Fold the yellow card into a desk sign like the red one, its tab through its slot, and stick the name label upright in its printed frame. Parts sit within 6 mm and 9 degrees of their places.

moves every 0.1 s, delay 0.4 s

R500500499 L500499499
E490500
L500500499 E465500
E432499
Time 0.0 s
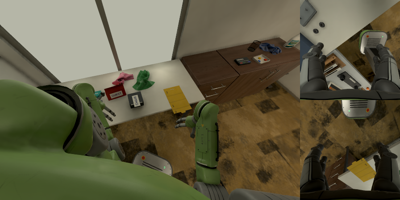C559 R560669300500600500407500537126t518426647i518574647m482574647r482426647e551621225 L422669325500600500593500463126t518574647i518426647m482426647r482574647e461624260 E522559

E401499
E385498
E387499
E408499
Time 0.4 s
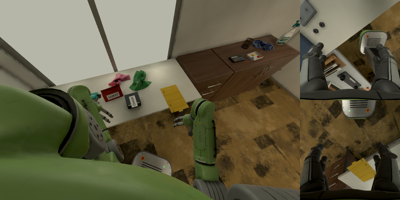C559 R555669304500600500404500530126t518426647i518574647m482574647r482426647e552621229 L416669318500600500596500470126t518574647i518426647m482426647r482574647e459624257 E517559

E442499
hold
hold
hold
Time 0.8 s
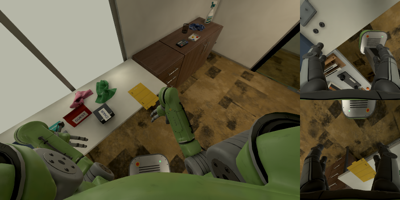C559 R517669321500600500401500484126t518426647i518574647m482574647r482426647e548621252 L386669271500600500599500516126t518574647i518426647m482426647r482574647e452624236 E491559

hold
hold
hold
hold
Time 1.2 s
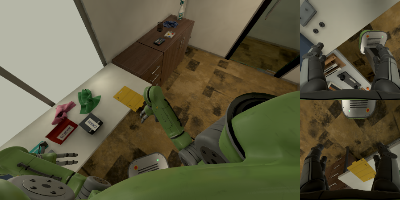C559 R504669322500600500405500470126t518426647i518574647m482574647r482426647e545621258 L382669254500600500595500530126t518574647i518426647m482426647r482574647e452625228 E482558

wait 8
R501499498502493499500t500503500i500498500m500498500r500502500 L497501508503503500500t500497500i500503500m500503500r500497500
R501500497504486498500t500508500i500492500m500492500r500508500 L493504518506506500500t500495500i500505500m500505500r500495500
R501500497505483498500t500512500i500488500m500488500r500512500 L490506531509510500500t500495500i500505500m500505500r500495500
R502500496505483497500t500510500i500489500m500489500r500511500 L489506543511513500500t500496500i500505500m500505500r500495500
R502500496505483497500t500508499i500489499m500489499r500511499 L490504555514516500500t500497500i500505500m500505500r500495500
R501501497505483498500t500506500i500489500m500489500r500511500 L493502563515518500500t500497500i500504500m500504500r500496500
R502501497505483498500t500505500i500489500m500489500r500511500e504500495 L501500566516520499500t500497500i500504500m500504500r500496500e479507515
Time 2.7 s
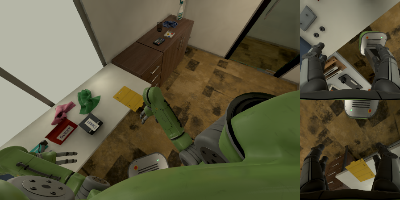C559 R504669322501600503408502460125t518430647i518571647m482571647r482429647e546621257 L380670258500600504596499526126t518571647i518429647m482429647r482571647e450625229 E482558

R502500497505483497500t500506500i500488499m500488499r500512499 L509498567516521499500t500497500i500504500m500504500r500496500
R502500496505483497500t500507500i500489496m500489496r500511496 L520498564516520498500t500497500i500504500m500504500r500496500
R502500496506483498500t500508500i500488491m500488491r500512491 L530498561516520496500t500497500i500504500m500504500r500496500
R503501496505483498500t500509500i500487485m500487485r500513485 L540501554514520495500t500497500i500504500m500504500r500496500
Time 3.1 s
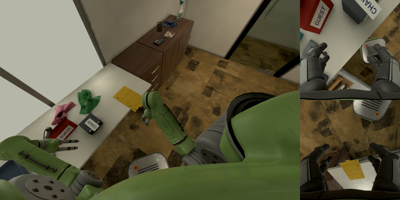C559 R505669321503599511422509439098t518442647i518556647m482556647r482444647e549621254 L376672281504598521600495503115t518566647i518435647m482435647r482565647e441627234 E482558

R503500496505483498500t500509496i500494492m500494492r500506492 L548503547513520494500t500497500i500504500m500504500r500496500
R502500496505483498500t500509492i500497493m500497493r500503493 L555505540512519493500t500497500i500504500m500504500r500496500
R502501496505483498500t500509489i500499497m500499497r500501497 L558504536511519492500t500497500i500504500m500504500r500496500
R503500496505483497500t500507491i500498497m500498497r500502497 L561503531511518492500t500496500i500504500m500504500r500496500
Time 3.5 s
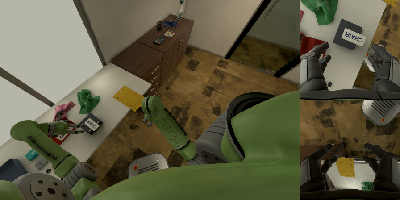C559 R506668320504598520440518422075t518450647i518541643m482541643r482459643e553620249 L384671308517591539596494472106t518562647i518440647m482440647r482560647e435628240 E482558

R503500496505483497500 L563501528510518492500t500496500i500504500m500504500r500496500
R502500496505483498500t500502496 L565501523509518492500t500496500i500505500m500505500r500496500
R502500496505483498500t500503497 L566499519509517492500t500497500i500505500m500505500r500495500
R503501496505483498500t500501501i500496499m500496499r500504499 L568497514509517492500t500497500i500505500m500505500r500495500
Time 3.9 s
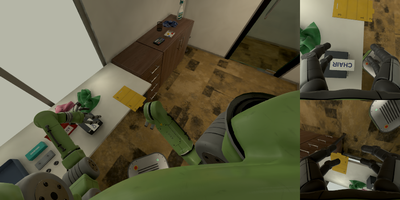C559 R506669318501596527463525411055t518462639i518533632m482533632r482467632e557620245 L406673327537581545583492445098t518558647i518445647m482445647r482555647e436629244 E482558

R502500496505483498500t500499501i500500499m500500499r500500499e506498493 L569496510509517492500t500497500i500505500m500505500r500495500e510508503
R502500496505483497500t500501498i500501500m500501500r500499500 L569495505508517492500t500496500i500505500m500505500r500495500
R502500497506483498500 L567493502508516492500t500496500i500505500m500505500r500495500
R502501497506483498500 L561493499507514492500t500496500i500505500m500505500r500495500
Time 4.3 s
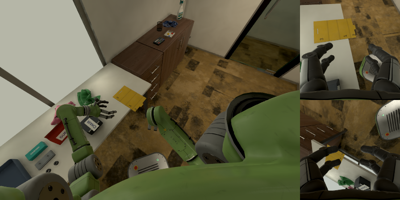C559 R507669317497594534488533406049t518467632i518531631m482531631r482469631e562619241 L433673338557570543566493425088t518553647i518450647m482450647r482551647e439630246 E482558

R502500496505485498500 L553493496506513493500t500496500i500505500m500505500r500495500
R501500497503491499500 L541494494504510495500t500496500i500505500m500505500r500495500
L529495494503507496500t500496500i500505500m500505500r500495500
R500500499500499500500 L515497496t500496500i500505500m500505500r500495500
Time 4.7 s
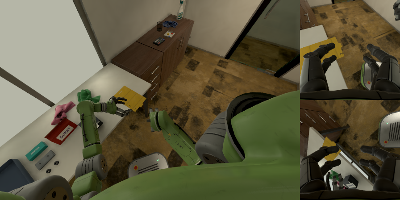C559 R507669316491591539513540409047t518468631i518531630m482531630r482469630e566620236 L463671341573559535545497411078t518549647i518455647m482455647r482545647e443633247 E482558

Re496527504 Lt500495500i500505500m500505500r500495500
Re496527504 Lt500495500i500505500m500505500r500495500
Re496527505 Lt500495500i500505500m500505500r500495500
Re496527505 Lt500495500i500505500m500505500r500495500
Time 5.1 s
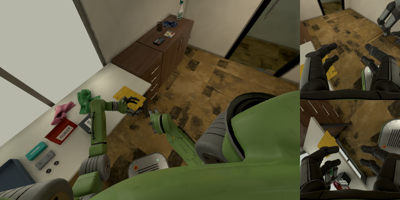C559 R507670316487590542527544414047t518469630i518532630m482532630r482468630e568621233 L481668340582551527531500405068t518544647i518461647m482461647r482539647e446634248 E482558

Re496527505 Lt500495500i500505500m500505500r500495500
R500499499 L500499499t500495500i500505500m500505500r500495500
Lt500495500i500505500m500505500r500495500
R500499499 Lt500495500i500505500m500505500r500495500
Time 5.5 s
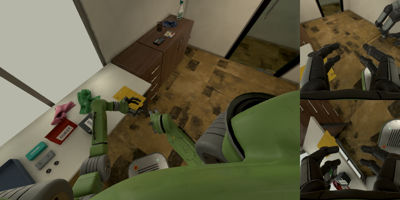C559 R507670316486590542527544414047t518469630i518532630m482532630r482468630e568621233 L482668340582550526530500405056t518539647i518466647m482466647r482534647e446634248 E482558

Lt500494500i500505500m500505500r500495500
Lt500494500i500505500m500505500r500495500
Lt500494500i500505500m500505500r500495500
Lt500494500i500505500m500505500r500495500
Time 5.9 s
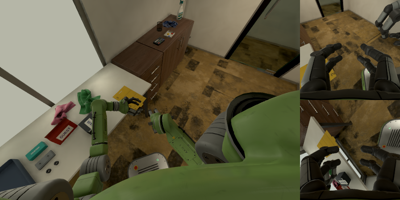C559 R507669316486590542527544414047t518469630i518532630m482532630r482468630e568621233 L482668340582550526530500405044t518532647i518472647m482472647r482528647e446634248 E482558

Lt500494500i500505500m500505500r500495500 B501499502
Lt500494500i500505500m500505500r500495500 B504494510
L501499499t500494500i500505500m500505500r500495500 B510487523
Lt500494500i500505500m500505500r500494500 B516480536
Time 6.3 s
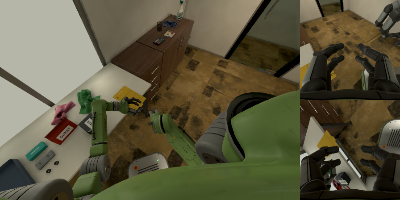C559 R507669316486590542527544414047t518469630i518532630m482532630r482468630e568621233 L482668340582550526530500405031t518525647i518478647m482478647r482522647e446634248 E482558

R503501503 Lt500494500i500506500m500506500r500494500 B522474547
Lt500494500i500506500m500506500r500494500 B526468557
Lt500494500i500506500m500506500r500494500 B530464566
L500501502t500494500i500506500m500506500r500494500 B533462572
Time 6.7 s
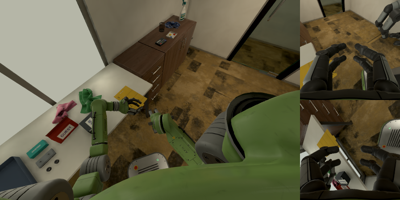C559 R508669316487590542527544415047t518469630i518532630m482532630r482468630e569621235 L483668340583550526530500405018t518518647i518484647m482484647r482517647e447634249 E482558

Lt500494500i500506500m500506500r500494500 B535460575
Lt500496499i500505498m500505498r500495498 B536459577
Lt500488494i500518491m500518491r500482491 B535459577
Lt500491496i500513494m500513494r500487494 B534461574
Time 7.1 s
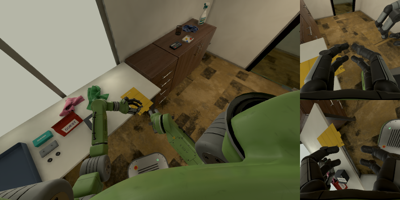C559 R508669316486590542527544414047t518469630i518532630m482532630r482468630e568621234 L482668340582550526530500405004t518510647i518490647m482490647r482510647e446634248 E482558

Lt500496499i500507498m500506498r500493498 B532463568
Lt500497499i500506498r500494498 B528467561
Lt500497498r500494497 B523471553
Li500505497m500505497r500495497 B519477543
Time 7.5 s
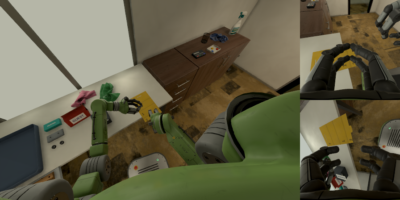C559 R507669316486590542527544414047t518469630i518532630m482532630r482468630e568621233 L482668340582550526530500405000t518506647i518494647m482494647r482506647e446634248 E482558

Lm500506497 B514483531
B508491517
Lm500505498
hold
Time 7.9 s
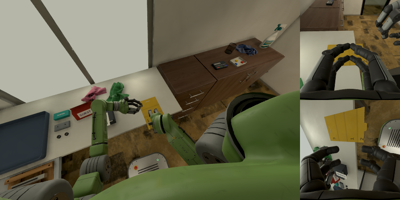C559 R507670315486590542527544414047t518469630i518532630m482532630r482468630e567621232 L482668339582550526530500405000t518506647i518494647m482494647r482506647e445634246 E482558

Li500505498
Lt500497498
Lr500495498
hold
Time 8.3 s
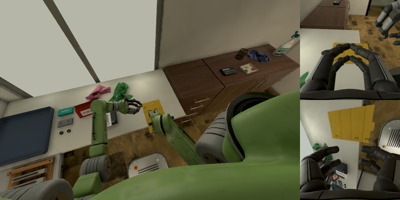C559 R507669315486590542527544414047t518469630i518532630m482532630r482468630e568620232 L482668339582550526530500405000t518506646i518494646m482494647r482506647e445634246 E482558

hold
Lt500497499m500504498
Li500504498r500496498
hold
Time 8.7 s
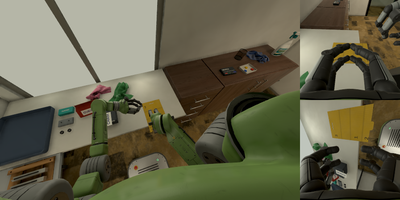C559 R508669316486590542527544414047t518469630i518532630m482532630r482468630e568621234 L482668340583550526530500405000t518506646i518494646m482494647r482506647e446634248 E482558

R500500498 L500500498
R500505499e500506500 L500505499e500506500
R500513500e500513500 L500513500e500513500
R500520500e500519500 L500520500e500519500
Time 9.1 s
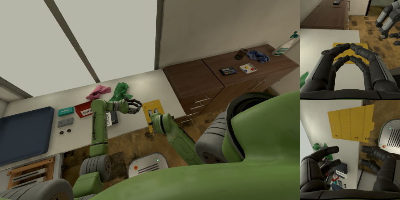C559 R507669315486590542527544414047t518469630i518532630m482532630r482468630e568621233 L482668339582550526530500405000t518507646i518494646m482494647r482506647e446634247 E482558

R500524500e500522500 L500524500e500521500
R500526499e500523500 L500526499t500498498e500523500
R500524499e500523500 L500524499e500523500
R500523498e500523500 L500522499e500523500
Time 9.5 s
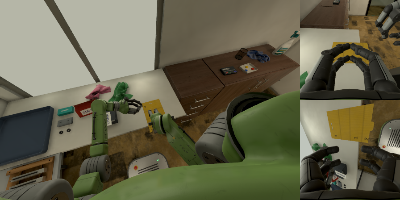C559 R508670316486590542527544414047t518469630i518532630m482532630r482468630e568621233 L482668340582550526530500405000t518507646i518494646m482494646r482506646e446634248 E482558

R500521499e500523500 L500521499t500497499r500496498e500523500
R500522499e500523500 L500522499e500523500
R501521499e500522500 L500521499e500522500
R500521499e500521500 L500520499m500503498e500522500
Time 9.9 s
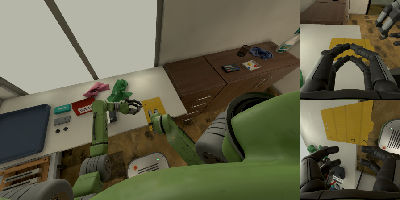C559 R507671316486590542527544414047t518469630i518532630m482532630r482468630e568621233 L482670340583550526530500405000t518507646i518494646m482494646r482506646e446634248 E482558

R500517499e500520500 L500517499e500521500
R500510499e500516500 L500511499e500516500
hold
Lt500498499
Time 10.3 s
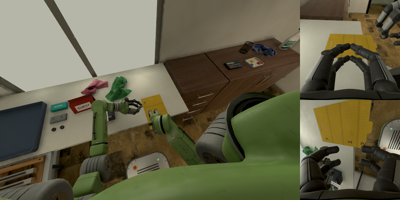C559 R507671316486590542527544414047t518469630i518532630m482532630r482468630e568621233 L482669340582550526530500405000t518507646i518494646m482494646r482506646e446634248 E482558

hold
Li500503499
hold
R500502499 L503501500
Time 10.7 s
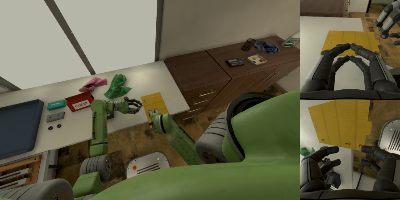C559 R508669315486590542527544414047t518469630i518532630m482532630r482468630e568621233 L482668339582550526530500405000t518507646i518494646m482493646r482506646e446634248 E482558

R500506499 L509505501
R500509499e500506500 L514510502r500497498e501500500
R500510499e500507500 L516512503e503502502
R500509499 L515514503e503504503
R501510499 L514515503
